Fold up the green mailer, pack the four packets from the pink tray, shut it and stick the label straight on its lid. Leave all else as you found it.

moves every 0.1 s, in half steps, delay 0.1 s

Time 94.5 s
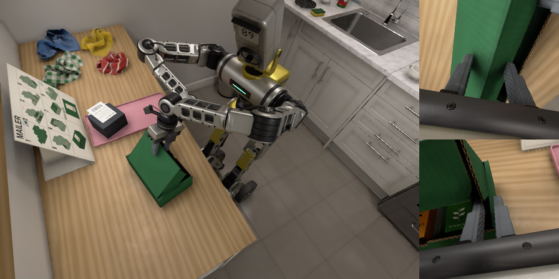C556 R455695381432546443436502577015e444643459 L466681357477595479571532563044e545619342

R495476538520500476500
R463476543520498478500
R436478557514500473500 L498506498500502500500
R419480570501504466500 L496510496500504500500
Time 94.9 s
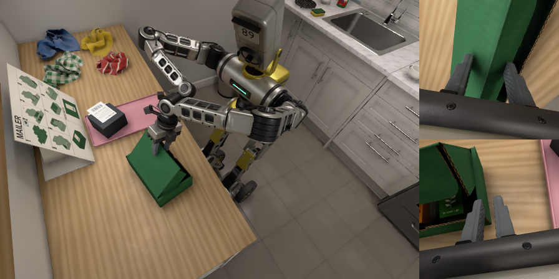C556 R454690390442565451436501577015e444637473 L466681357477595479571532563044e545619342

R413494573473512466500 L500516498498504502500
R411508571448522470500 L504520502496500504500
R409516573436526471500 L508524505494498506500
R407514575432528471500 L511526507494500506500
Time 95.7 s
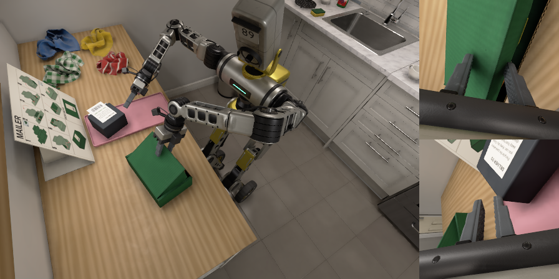C556 R415691421453543423474577559015e469658530 L468688359469591474570541559044e547618341

R415508569438524475500 L506516502
R424512556446520478500 L504512502502498496500
R433512537456518481500e481504485 L504510500
R449516510475512490500e462476473
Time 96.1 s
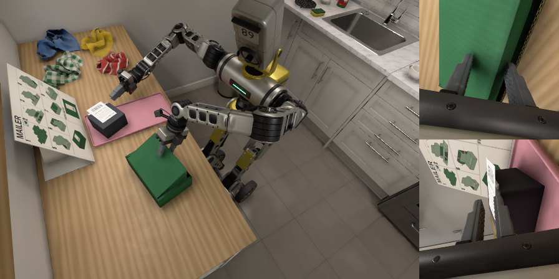C556 R397694437444515419500598519015e474665533 L469691360469591474570540559044e546618342

R469518490492506497500e460468471
R485510491
hold
hold
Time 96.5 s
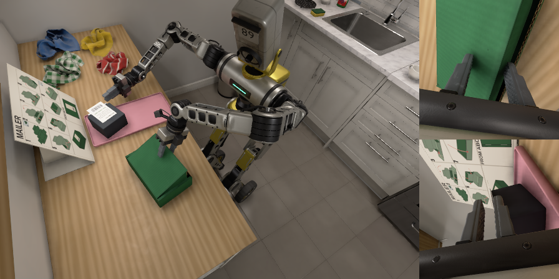C556 R389697437440509421505600507015e467660528 L470691361470592474570540559044e546618342

hold
R495500490500500500509 L506502502504500496506
R487502481 L511504507507500491500
R480504471 L511508507513500485500
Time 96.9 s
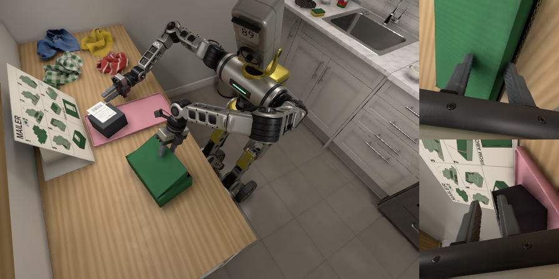C556 R388697436440509421505600507024e466659527 L470692361472593475571538560051e546619341

R477504468 L508512505520500478500
R480504473e472486470 L506516506526500470500
R487502483e485498483 L506520504528500466500
Re494500494 L504520504528500468500
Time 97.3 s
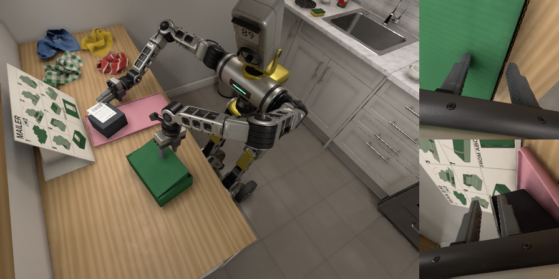C556 R384697430440509421505600507024e459654519 L472694362489599490575515564050e544624340

R498500498 L502518502524500472500
L502520500516500479500
L502520500509500487500
L500514500
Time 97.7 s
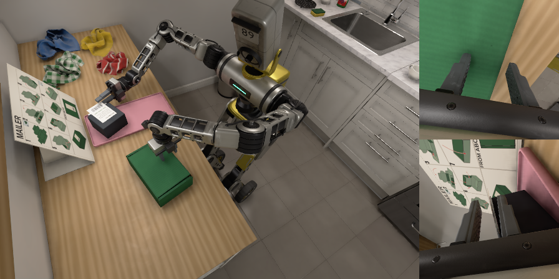C556 R383697429440509421505600507024e458654518 L473697363507600505576491564050e538632341

L500508500
hold
hold
hold
R500500500500500500476 L500498500502500500460
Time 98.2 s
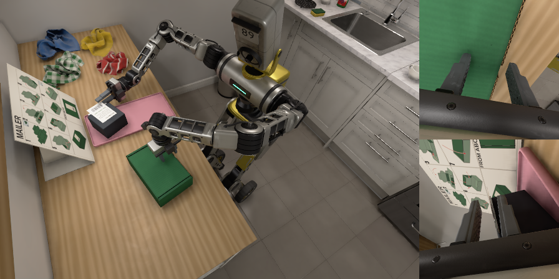C556 R383697429440509421505600507024e458654518 L473698363508600506576490564050e537633342

R500496500 L500488498502500500460
R500480500 L500468496500500500460
R500456500 L501448488498500502486
R500424500 L501430460494500506500
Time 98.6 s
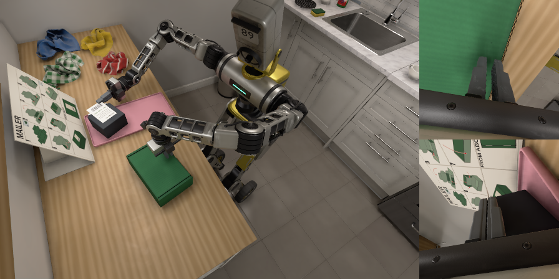C556 R383696429440509421505600507000e459655519 L472695362508599506576490564000e538632342

R506402494500496500500 L501424434493500509500
R520424472500486500500 L501444440493500509500
R535462453502478500500 L501472460494500506500
R542482443502474500500 L498486472496500504500
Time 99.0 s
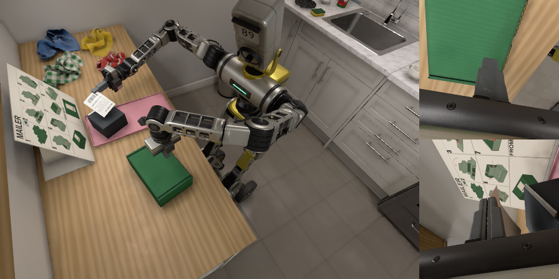C556 R385679427443509418505600507000e463656524 L473681352502600502576497565000e543626340

R555492430502466500500 L498490480496500502500
R573504408502456500500e465474459
R583512397502452500500
R585514397504450500500
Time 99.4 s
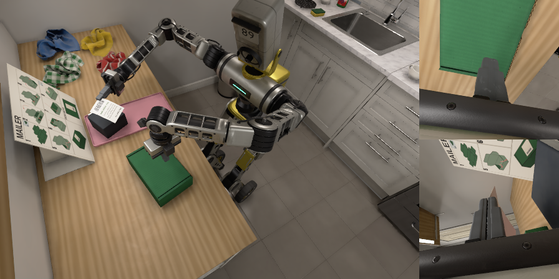C556 R397676411466510407502599510000e458652518 L473679348500600500576500564000e544625339

R585510399502450500500
R585512399502450500500
R583512401504450500500
R583510403504450500500
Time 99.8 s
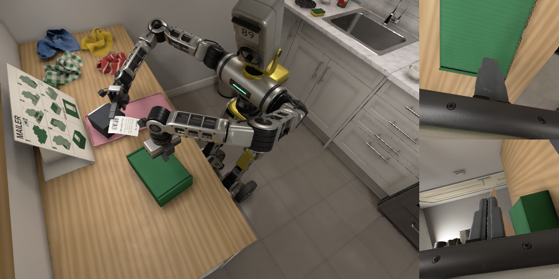C556 R416679389503512401498599512000e448645501 L473679348500600499576500564000e544625339

R583510403502450500500
R583510405502450500500
R576510414502456500500
R565508427502462500500
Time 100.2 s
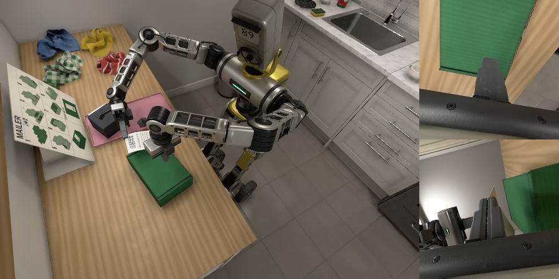C556 R434682368540514409494599513000e443642475 L473679348500600499576500564000e544625339

R552508442502468500500
R542506451502474500500
R528502468500484500500
R513500487
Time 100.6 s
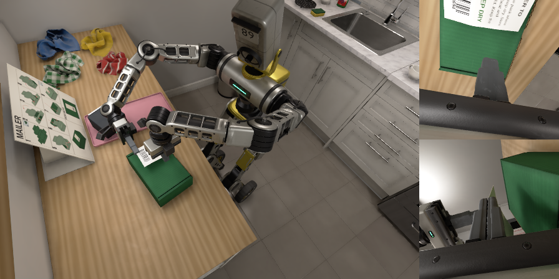C556 R446683354561516423491599512000e445645454 L473679348500600499577500564000e544625339

hold
hold
R498500500
hold
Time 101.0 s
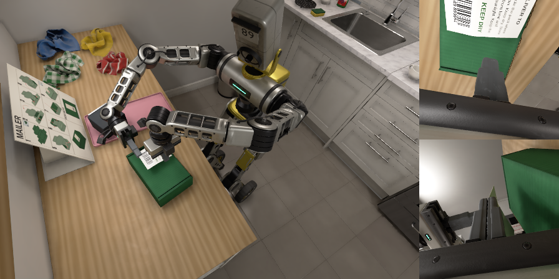C556 R448683352563515424490599512000e446646451 L473679348500600499577500564000e544625339

hold
R498500500
hold
hold
R501510492 L499508508
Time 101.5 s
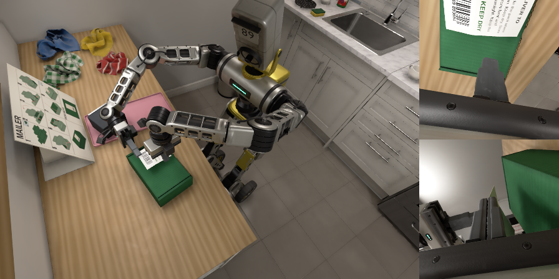C556 R447683352563515424490599512000e446646451 L473679348500600499576500564000e544625339

R503520486 L493516519
R505528488 L486528533
R502530494 L483538543
R498532498 L482546550
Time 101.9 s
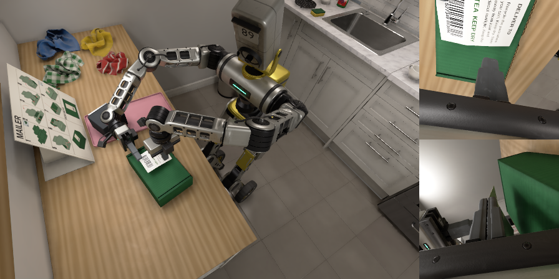C556 R448687350563515424490599512000e446648449 L471682352500600499576500564000e542626340

R492530501 L482548548e477516518
R492524503 L487546535e481514513
R492518505 L494544523e486514507
R496512502 L497532510
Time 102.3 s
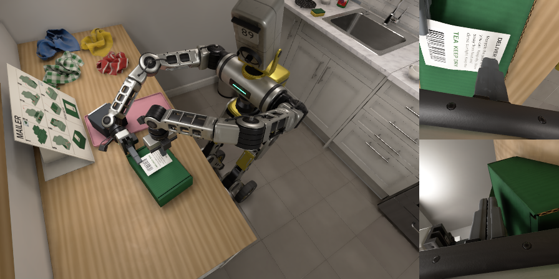C556 R447693350563515424490599512000e447653447 L468692361500600499576500564000e537630344

R498508502 L498522502
L500518500
R498502500 L500520500
L500514500
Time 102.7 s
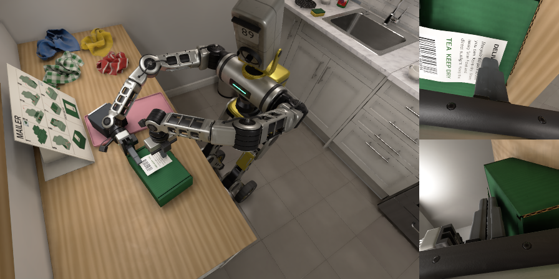C556 R446695351563515424490599512000e447654447 L467698363500600499577500564000e536632344

L500508500
hold
R498498500500500500500
hold
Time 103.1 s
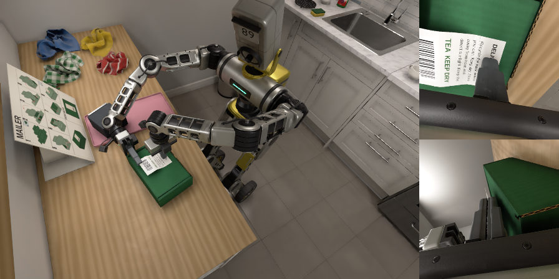C556 R446695351563515424490599512000e447654446 L467700362500600499576500565000e536633344

hold
R498500498500500500510
R498500498500500500509
R500500500
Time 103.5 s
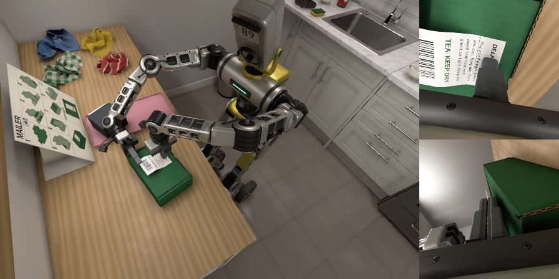C556 R446695351563516424490599512005e447654446 L467700362500600499576500565000e536633344

hold
R498500502
R489498515
R476494530
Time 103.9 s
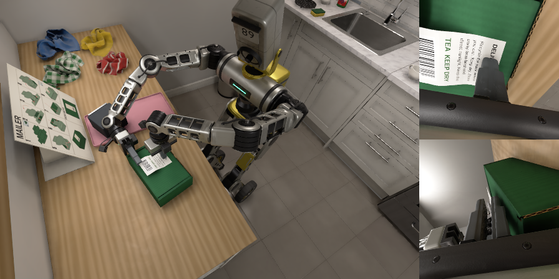C556 R446695351563516424490599512008e447654446 L467700363500600499576500564000e536633344

R461484547
R458472557 L500502500
R460460561 L498490498
R466452559 L490478495
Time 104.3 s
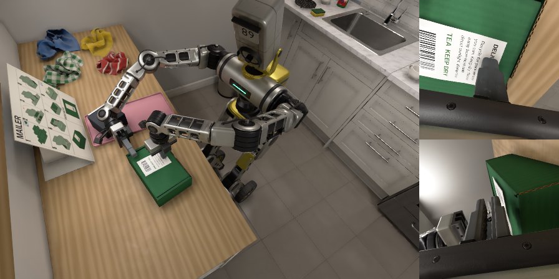C556 R439691360563516424490599512008e445652453 L467700363500600499576500564000e536633344

R470446558 L468480476
R472446558 L451492462
R470446558 L464512471
R470446556 L485522487
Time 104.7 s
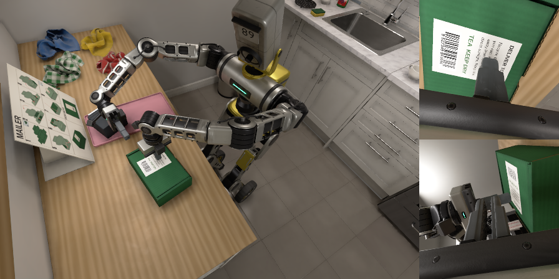C556 R432680373563516424490599512008e443644463 L461697358500600500576500564000e532635348

R474450552 L498518496
R477456546
R481468538 L498490498
R486476527 L491478493
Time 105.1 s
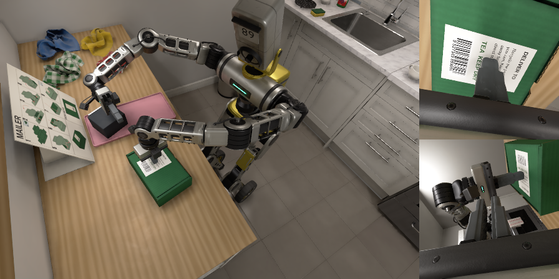C556 R426669385563516424490599512008e444639471 L459700356500600500577500564000e530638349

R493486515 L476480480
L464492469
L464506471
L479518484
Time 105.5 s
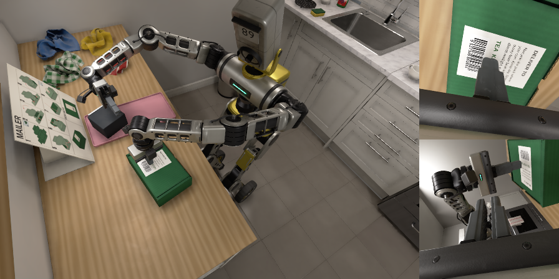C556 R424666388563516424490599512008e444638473 L454696352500600500576500564000e526640354

L493522492
L498514496
L500500498
L500490498
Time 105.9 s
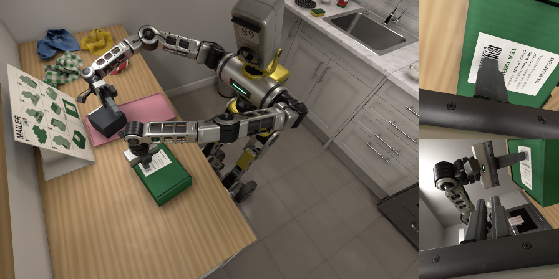C556 R425666388563516424490599512008e444638473 L452699350500600500577500564000e523645359

L500482498
R500500500 L500484500
hold
hold
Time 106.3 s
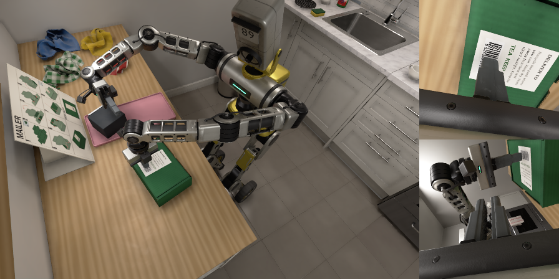C556 R424666388563516424490599512008e444638473 L452697350500600499577500564000e523644359

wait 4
R502500500
hold
hold
R500496500500500500540 L502472498500498500540
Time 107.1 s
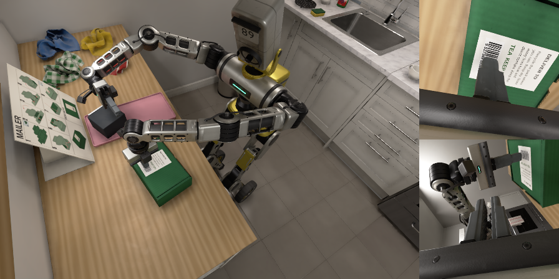C556 R425666388563516424490599512008e444638473 L452697350500600499577500564000e523643359

R500490500500500500540 L508442495500498500540
R500492500500500500540 L527436486500494500540
L550446476500490500521
L566450469502488500500
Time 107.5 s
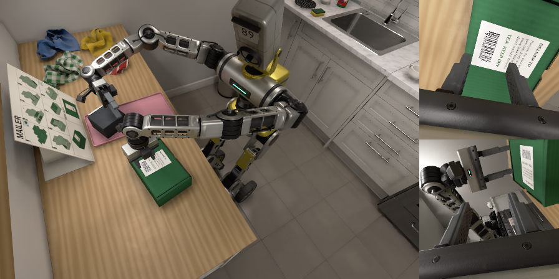C556 R424665388563516424490599512060e444638473 L454687349500600499575500566050e526638356

L585456459502484500500e584442421
L601464450500480500500
L608470448500478500500
L601472452502480500500
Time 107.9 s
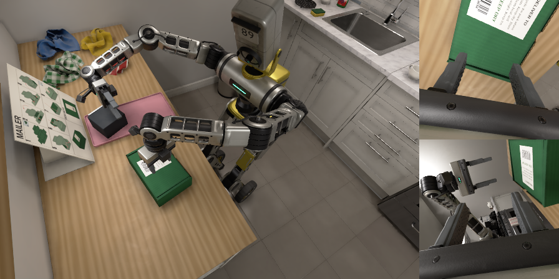C556 R424665388563516424490599512060e444638473 L472678340500600499566501575060e544625339

L576480464502486498500
L549488478500492498500
L521494490500496498500
L506498496
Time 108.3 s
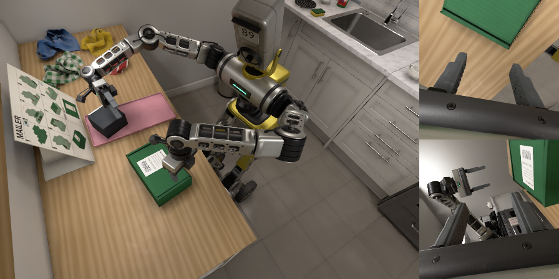C556 R425665388563516424490599512060e444638473 L489673332500600500558500582060e561621330

hold
hold
hold
hold
